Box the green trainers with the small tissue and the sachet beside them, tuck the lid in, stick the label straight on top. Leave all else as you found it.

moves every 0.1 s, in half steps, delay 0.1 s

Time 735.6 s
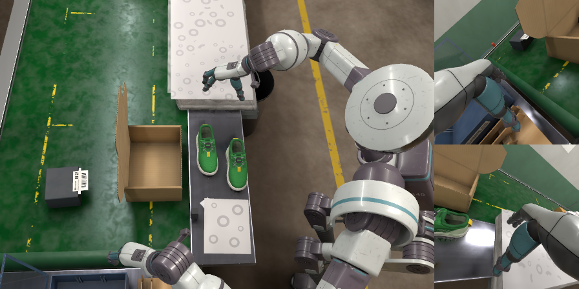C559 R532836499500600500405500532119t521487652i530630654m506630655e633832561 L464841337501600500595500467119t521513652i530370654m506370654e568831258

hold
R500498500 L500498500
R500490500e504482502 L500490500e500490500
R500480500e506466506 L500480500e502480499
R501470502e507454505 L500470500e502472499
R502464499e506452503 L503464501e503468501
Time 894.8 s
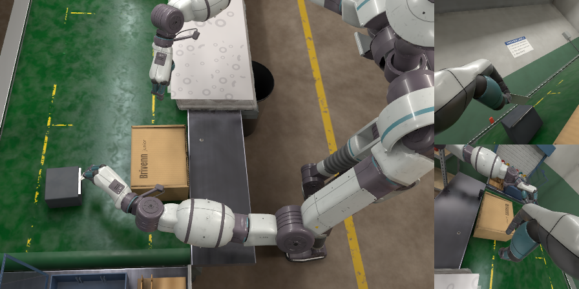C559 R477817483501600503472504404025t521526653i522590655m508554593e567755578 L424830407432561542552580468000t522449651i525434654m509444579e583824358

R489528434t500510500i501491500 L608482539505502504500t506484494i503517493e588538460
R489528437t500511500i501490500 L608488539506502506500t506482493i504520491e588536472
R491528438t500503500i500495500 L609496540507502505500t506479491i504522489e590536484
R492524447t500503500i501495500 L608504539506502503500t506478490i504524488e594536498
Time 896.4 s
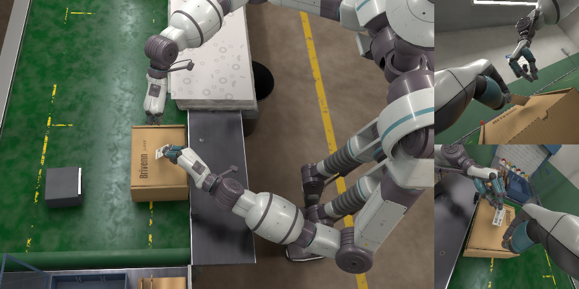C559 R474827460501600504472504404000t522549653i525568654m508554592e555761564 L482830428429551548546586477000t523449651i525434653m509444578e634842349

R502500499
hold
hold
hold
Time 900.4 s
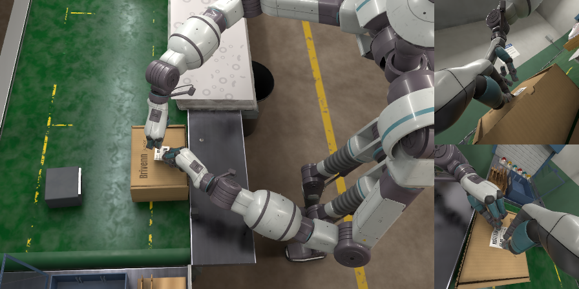C559 R475835441501600503472504404000t521547653i524570655m509555593e549766552 L482841429431563537548577458000t523448651i526434654m509444578e634844355

Lt504490497i502515494
Lt504487495i503518493m500500501
R498500501 Lt505485494i504520491
Lt505482492i504523489
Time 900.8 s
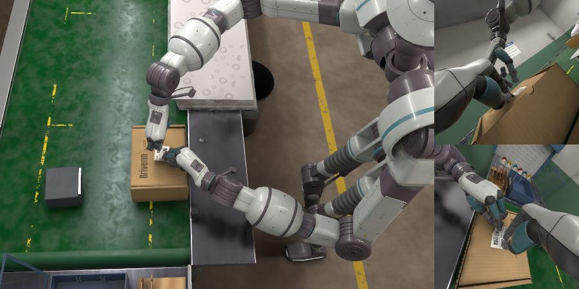C559 R476836440501600503472504404000t521547653i524570655m509555593e549767551 L482841429431563535549577459000t523448651i525433654m509444578e636845360

Lt505479491i504526487
Li502526487
Li502527487
Li503526487
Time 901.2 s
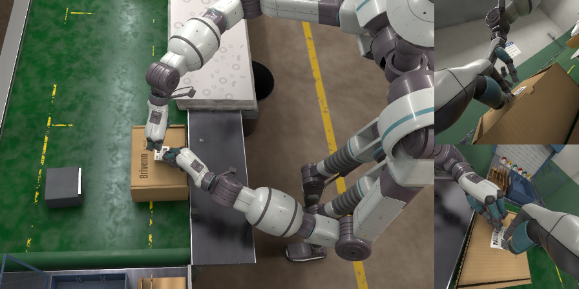C559 R475836440501600503472504404000t521547653i524570655m509555593e549767551 L482841428431563535549577459000t524447651i527434654m509444579e636845360

hold
hold
hold
hold
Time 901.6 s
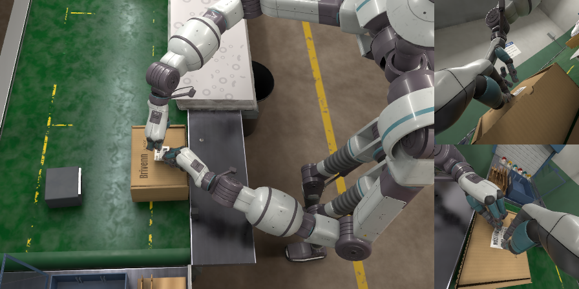C559 R476836440501600503472504404000t521547653i524570655m509555593e549767551 L482841429431563535549577459000t522447651i525434654m509444579e636845360

hold
L501502502500498500500
L504500502500494500500
L506500503500492500500e516510532
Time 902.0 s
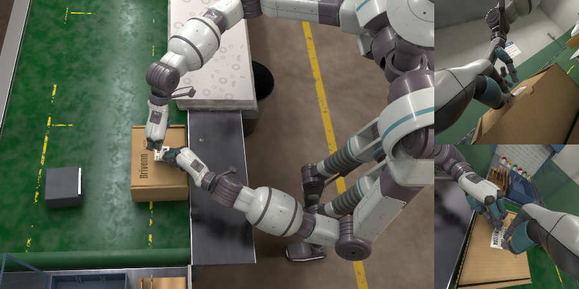C559 R475836440501600503472504404000t521547653i524570655m509555593e549767551 L482841429430563534550577459000t522447651i525434654m509444579e636845361

L506500503498492501500e516506523
L504502502498494501500e513504518
L503502501500496500500e510504517
L503504501t506481492i504523489e508504514
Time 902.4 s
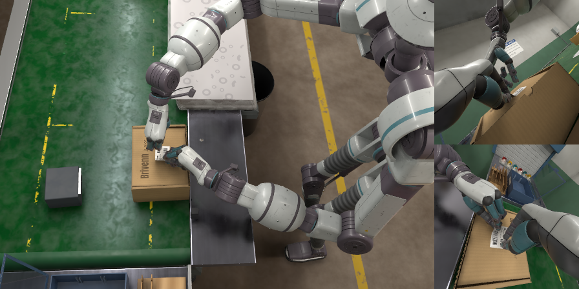C559 R475836440501600503472504404000t521547653i524570655m509555593e549767551 L483841429429563531551577462000t522448651i525434654m509444579e639847366

L503504501500498500500t506480492i505524489e505502509
Lt506479491i504526488e503500505
Li504526487
hold
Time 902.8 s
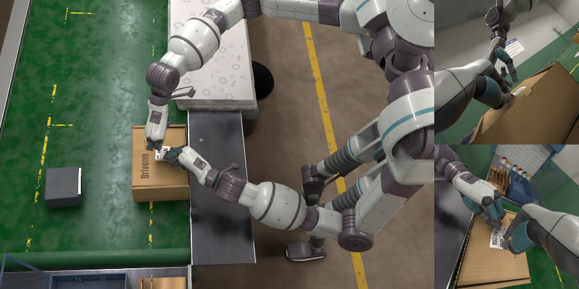C559 R475836440501600503472504404000t521547653i524570655m509555593e549767551 L483841429428563530552577463000t522447651i525433654m509444579e640847368

hold
hold
hold
R500500500
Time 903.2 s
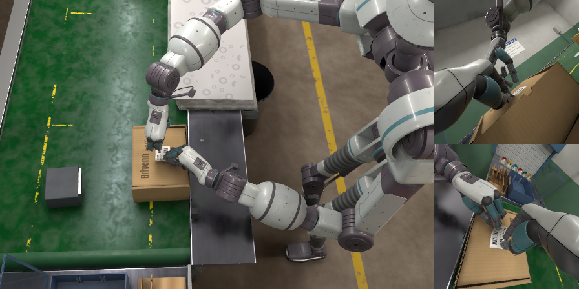C559 R476836440501600503472504404000t521547653i524570655m509555593e549767551 L483841429428563530552577463000t522447651i525433654m509444579e640847368

hold
hold
hold
R504510495500498500500
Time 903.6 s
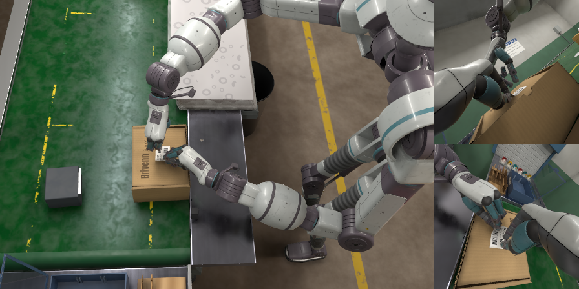C559 R476836440501600503472504404000t521547653i524570655m509555593e549767551 L483841429428563530552577463000t522447651i525433654m509444579e641847368

R509520492500496500500
R509528492e500508496
R503526494e500506496
R500522496
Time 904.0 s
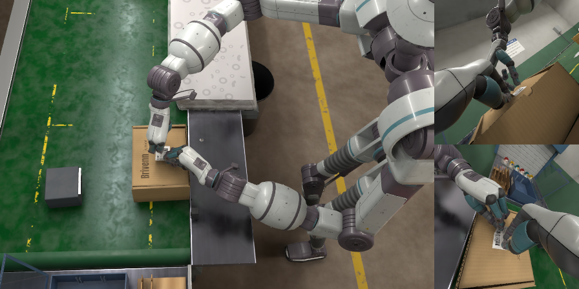C559 R477840439501600504473504404000t521547653i524570655m509555593e549768551 L483841429428563530552577463000t522447651i525433654m509444579e641847368

R500516496
hold
Ri499503501
R501512502i499504501
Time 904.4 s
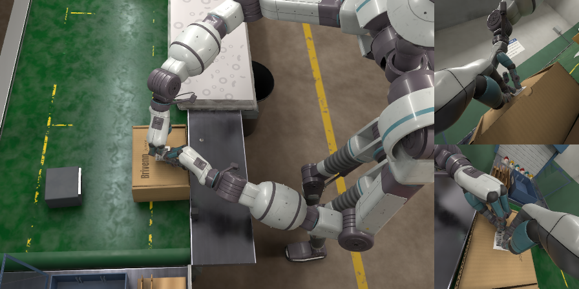C559 R477842438501600503473503404000t521547653i525567654m509555593e549769550 L483841429428563530552577463000t522447651i525434654m509444579e640847368

hold
Ri499505502
Ri499506502
hold
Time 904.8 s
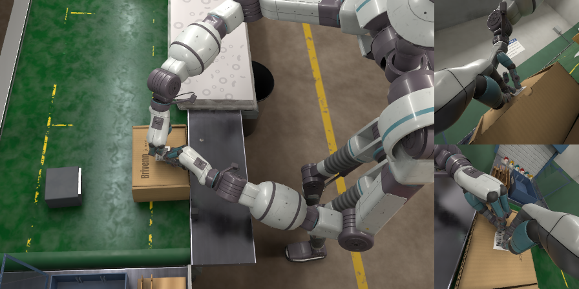C559 R477842438501600503473503404000t521547653i525567654m509555593e549769550 L483841429428563530552577463000t522447651i525433654m509444579e640847368

Ri499507502
Ri499507502
Ri499508502
hold
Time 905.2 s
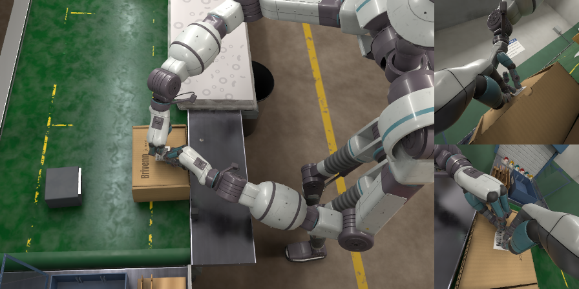C559 R477842438501600503473503404000t521547653i525567655m509555593e549769550 L483841429428563530552577463000t522447651i525433654m509444579e640847368

Ri498509502
hold
R500516500
R502518499i498510502
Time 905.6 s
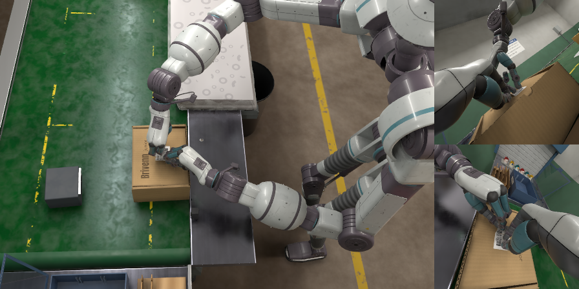C559 R477842438501600503473503404000t521547653i525568655m509555593e549769550 L483841429428563530552577463000t522447651i525434654m509444579e640847368

R502520499
Ri498511502
R502522499
Ri498512503 L498502501
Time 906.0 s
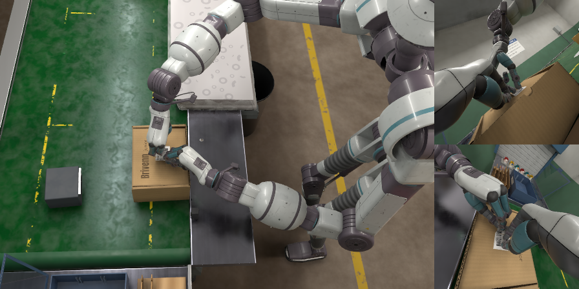C559 R477842438501600503473503404000t521547653i525568654m509555593e549769550 L483841429428563530552577463000t522447651i525434654m509444579e640847368

L498500501t505485494i503519492
Ri498513504 L497498502t502496498i501506498
L495494503t500501500i500499500
Ri498514504 L495494503
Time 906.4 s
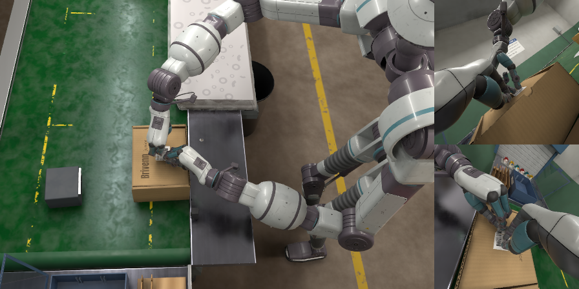C559 R477842438501600502473503404000t521547653i525567654m509555593e549769550 L483841429428563530552577463000t522448651i525433654m509444579e640847369

Ri498515503 L495492503t500499500e495500503
Le495500496
Ri497516503 L495496499t500501499i500498500e494498490
L496498498t500501499i499495500e495496484
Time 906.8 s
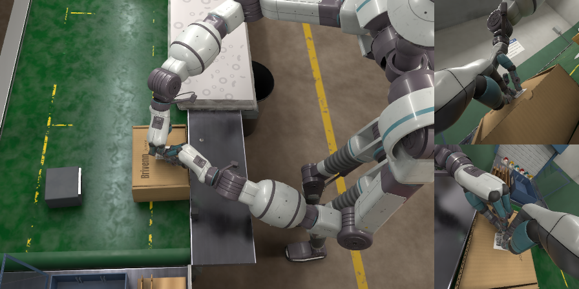C559 R477842438501600502473502404000t521547653i525568655m509555593e549769550 L483840430428563530552577462000t522451652i525432654m509444579e639847369

L500498496t500501499e498496480
Ri497517503 L506498490i499494501e505496481
L508496486i499495501e509498483
L512494481t500497498e513498483
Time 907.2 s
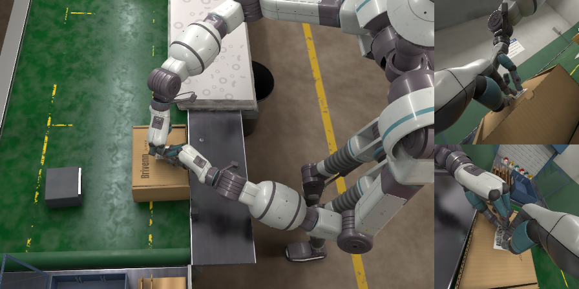C559 R477842438501600502473502404000t521547653i524569655m509555593e549769550 L483840429428563530552577462000t522455652i524429654m509444579e639847366

L516492477t499495498e518498483
L524482470i500502500e523498480
Ri498511502 L532470463t499495498i500502500e530496476
Ri498507501 L539458456501500497500t499493497e535498477
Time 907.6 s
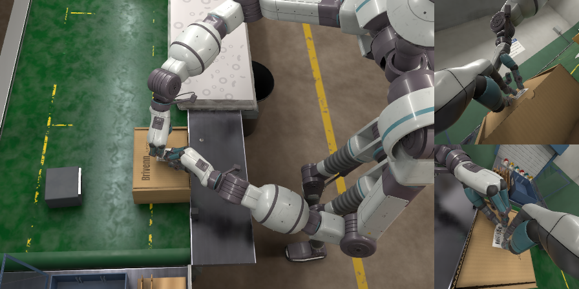C559 R477841437501600501474502404000t521547653i524576656m509555593e549769550 L485839426428563529552577462002t522457653i524426654m509444579e642846362

Ri498504501 L549444448500498496500t500493496i500499500m500500501e542498485
Ri499498500 L556432444499496491500t499498497i499494500m500502505
Ri500494499 L545446450499492487500t500506502i500496501m500504507
Ri501492499 L531450454499490482500t500511503i499494500m500500507e516504512
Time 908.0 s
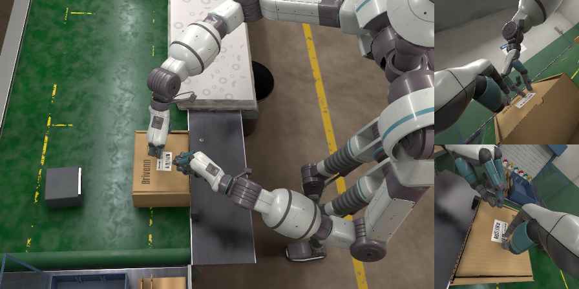C559 R477841437500600501473501404001t521546653i523581657m509555593e549770550 L494829416429565528554576463000t522453650i524426654m509445580e649846360

Ri501490498 L529452455498488480500t500508502i499496500m500500504e506502503
Ri501489498 L531448454498488480500t500509501i499493500m500500503
Ri502488497 L532450456498488480500t500503501i500498501m500500503e493500500
Ri502487497 L525456467498490485500t500504500i499497500e487498489
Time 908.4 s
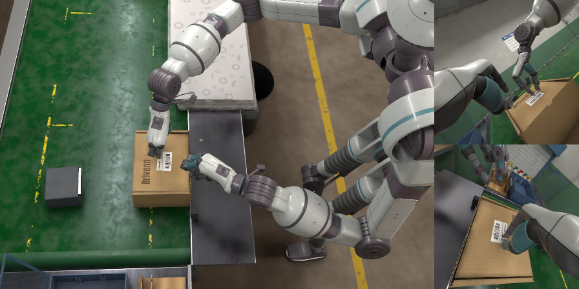C559 R477841437500600501473501404000t521546653i523578657m509555593e549770550 L501819406436573523566568467011t521464653i523419655m509446587e651846362

Ri502486496 L515470478498494489500t500506500i499495500m500500503e489498493
Ri502489496 L506488490t500509500i499491499m500500503e493500500
Lt500510500i499491500
Ri501494498 Lm499499502
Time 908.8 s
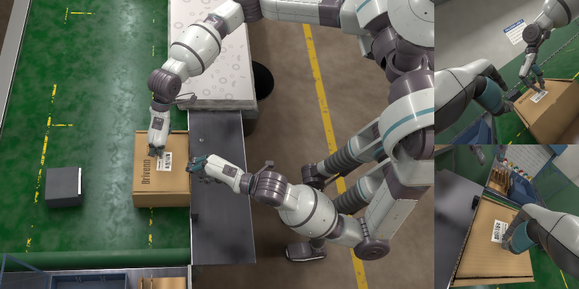C559 R477842437500600501473501404000t521546653i525568654m509555593e549770550 L506812401440578519572563470021t521471653i522413655m509446591e650846361

Ri500498499
Ri500499500 L497502499m500500501
Rt501498500i500500501
Ri500501501
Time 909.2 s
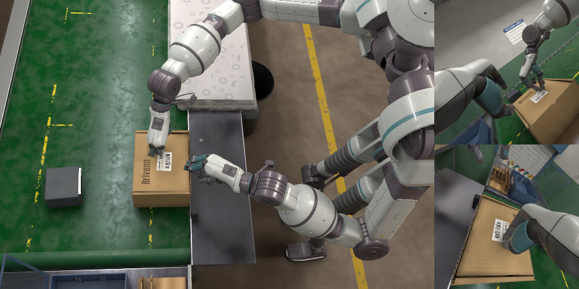C559 R477842437501600503473503404000t521548653i525565653m509555593e549769549 L506812401440578519572562470031t521477653i522407655m508446593e649846361

Ri500503501
Ri499504501
Rt500501500i499505501
Ri499506502
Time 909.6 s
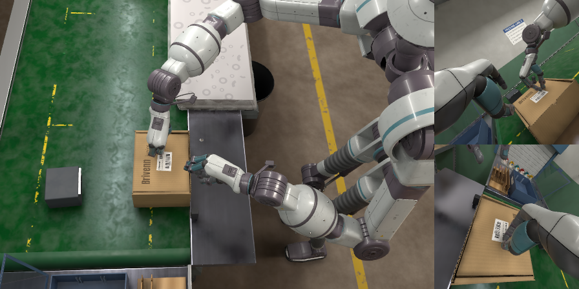C559 R477842437501600502473502404000t522545653i525565653m509555593e549769550 L506812401440578519572562470031t521477653i522407655m509446593e649846361

Ri499507502
hold
R500516504i498508503
R502508503i498509503
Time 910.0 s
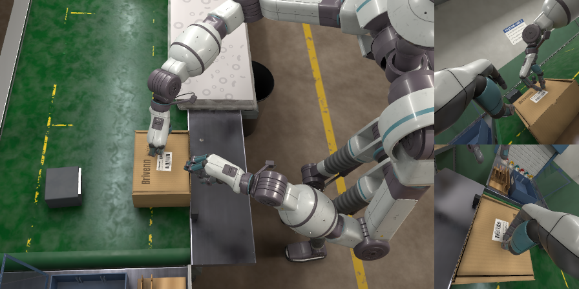C559 R477842438501600502473502404000t521546653i525566653m509555593e549769550 L506812401440578519572562470031t521477653i522407655m509446593e649846361

R502500499i498509503
R504490491i498509502
R510486473500502500500
R517490458500504500500i499500500
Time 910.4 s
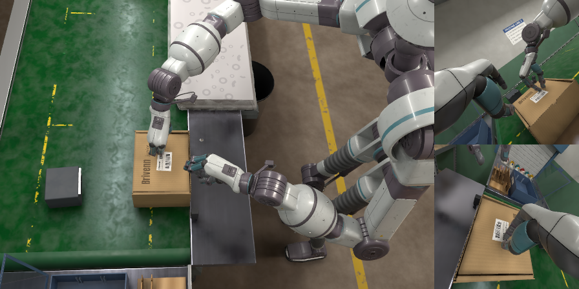C559 R478841438501600503473503404000t522546653i524573656m509555593e549769550 L506812401441578519572562470031t521477653i522407655m509446593e649846361

R523498452500504500500i501496499e488498479
R522504455500504500500i501495499e489498481
R515510466500504500500
R509520481
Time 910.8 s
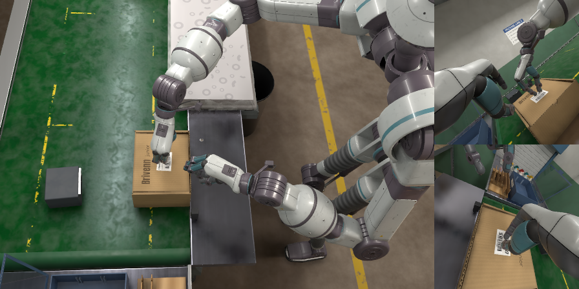C559 R482839428501600503470503405000t522546653i524571656m509555593e546768545 L506812401440578519572562470031t521477653i522407655m509446593e649846361

R501522497
R497516511
R493512520
R491512528
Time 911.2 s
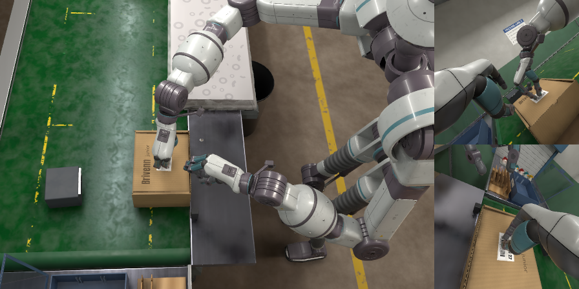C559 R482842426501600503470503405000t522546653i525570655m509555593e547770545 L506812401440578519572562470031t521477653i522407655m509446593e649846361

R490512531i500499499
R492512535
R493512536
R496510537
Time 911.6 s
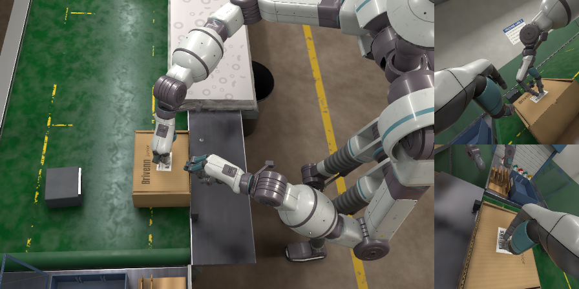C559 R481842431501600502470502405000t521546653i525570655m509555593e548770548 L506812401441578519572562470031t521477653i522407655m509446593e649846360

R496510533
R498510524
R498510517
hold
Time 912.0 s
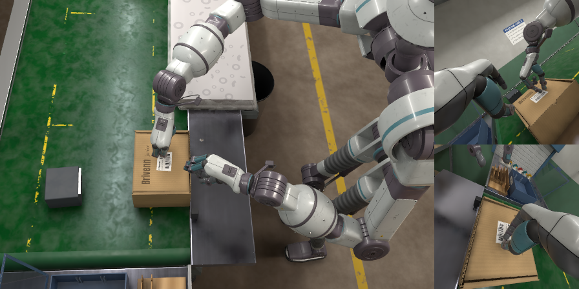C559 R480842437501600502470502405000t521546653i525570655m509555593e550770551 L506812401441578519572562470031t521477653i522407655m509446593e649846360

Ri499499501
hold
hold
hold
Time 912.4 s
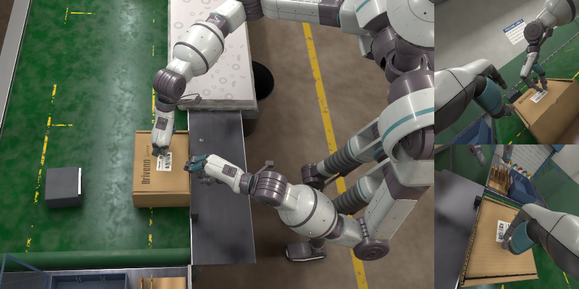C559 R480842438501600502470502405000t521546653i524569655m509555593e551769552 L506812401440578519572562470031t521477653i522407655m509446593e649846361

R499496505
R499480505i499502499e497482506
R502454508501502502500t500499500e500470516
R509438516499506503500i500501499e508468530
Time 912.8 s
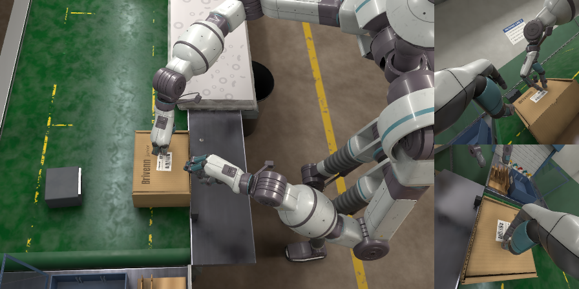C559 R480840438501600503469503405000t522546653i524569655m509555593e550768553 L506812401441578519572562470031t521477653i522407655m509446593e649846361

R520446535495514503500t500496500i500504500e527476554
R530462555491522505500t500498500i500502500e546484575
R535468568490526506500t500495500i499505500
R537470571490528506500t500498500i499502500
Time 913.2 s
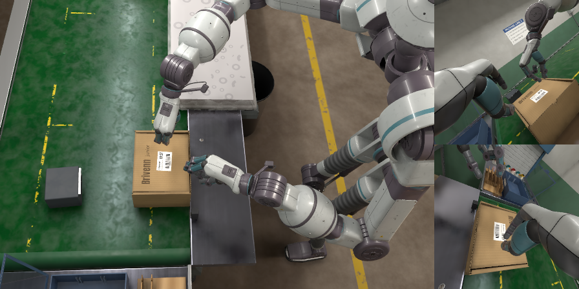C559 R483829445498600500461499408000t521544653i524573655m509555593e555763563 L506812400441578519572562470031t521477653i522407655m509446593e649846360

R540474572490528506500t500495500i499505500
R540476569491528508500t500498500i500502500
R540474569489528509500t500495500i499505500
R540476569490528506500t500498500i500502500
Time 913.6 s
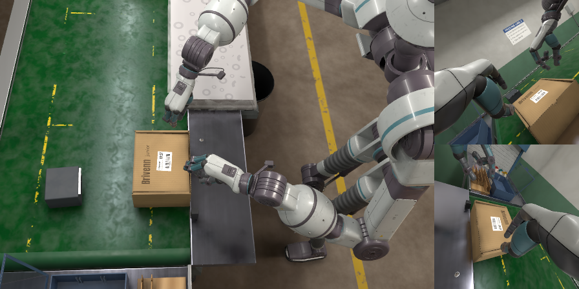C559 R491823459492599494443490418006t521539653i524577655m509555593e570761580 L506812401441578519572562470031t521477653i522407655m509446593e649846360

R539474570490530506500t500495500i499505500
R539474570491530508500t500498500i500502500e583480558
R539474570491528508500t500495500i499505500
R537474567491526508500t501498500i500502500
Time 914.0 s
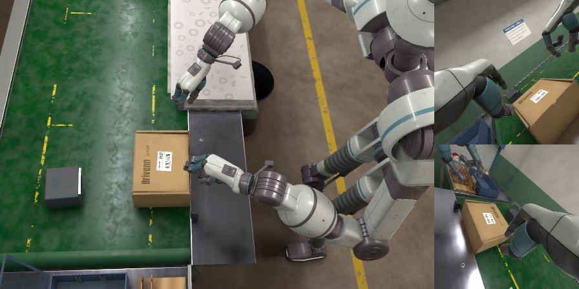C559 R499817473485598489428481434012t521535653i523581655m509555593e588759593 L506812401441578519572562470031t521477653i522407655m509446593e649846360

R531482554491522505500t500495500i499505500
R523486540495516503500t500493500i499507500
R510494522498508501500t500490500i499510500
R501500506t500489500i499511500
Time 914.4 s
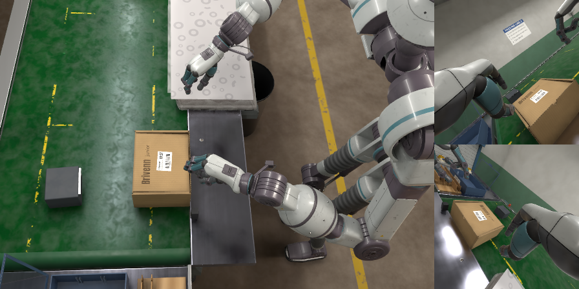C559 R505812485478597486419474447019t521530653i522586655m509555593e602755601 L506812401441578519572562470031t521477653i522407655m509446593e650846360

R499502498t500489500i499511500
R499500498500500500500t500489500i499511500
Rt501490500i500509500
Rt500493500
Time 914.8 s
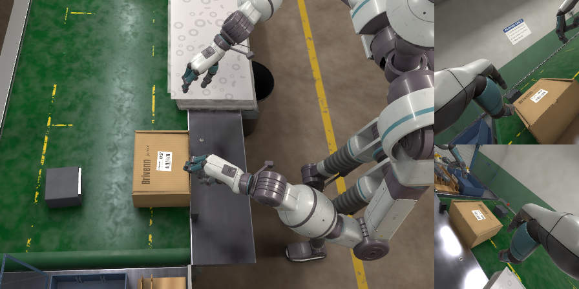C559 R505812486478597486418474448039t521517653i521600655m509555593e603754602 L506812401441578519572562470031t521477653i522407655m509446593e649846361

hold
Rt500499500
hold
hold
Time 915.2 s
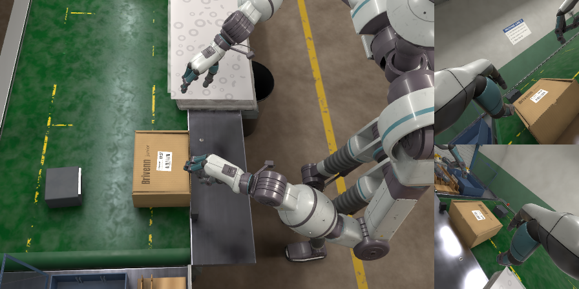C559 R505812486478597486418474448049t521510653i522605655m509555593e603754602 L506812401441578519572562470031t521477653i522407655m509446593e649846361

hold
hold
hold
hold
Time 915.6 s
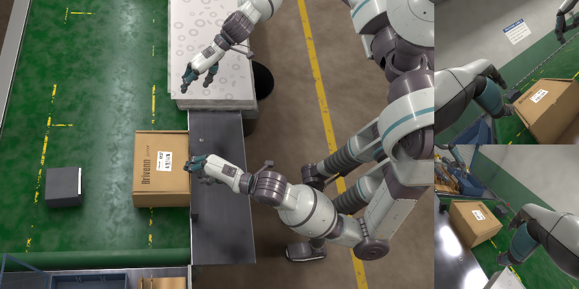C559 R505812486478597486418474448049t521510653i522605655m509555593e603754602 L506812401441578519572562470031t521477653i522407655m509446593e649846361

hold
hold
hold
hold
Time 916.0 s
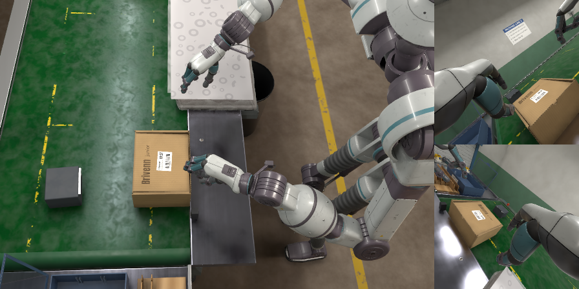C559 R505812486478597486418474448049t521510653i522605655m509555593e603754602 L506812401441578519572562470031t521477653i522407655m509446593e649846361

hold
hold
hold
hold
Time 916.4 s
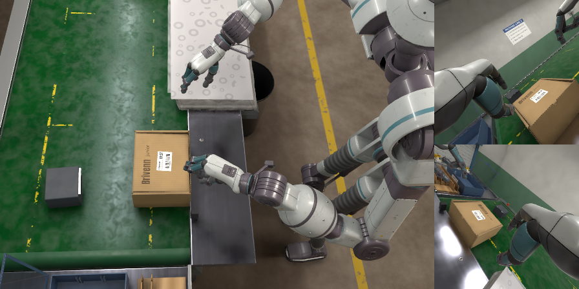C559 R505812486478597486418474448049t521510653i522605655m509555593e603754602 L506812401441578519572562470031t521477653i522407655m509446593e649846361

hold
hold
hold
hold
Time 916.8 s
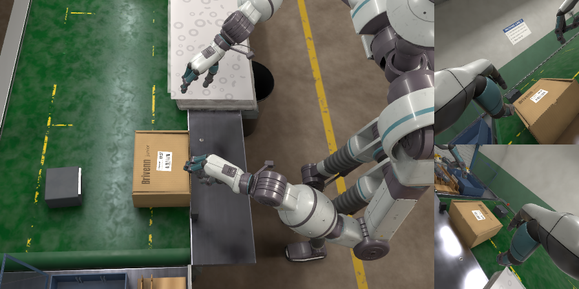C559 R505812486478597486418474448049t521510653i522605655m509555593e603754602 L506812401441578519572562470031t521477653i522407655m509446593e649846361

done
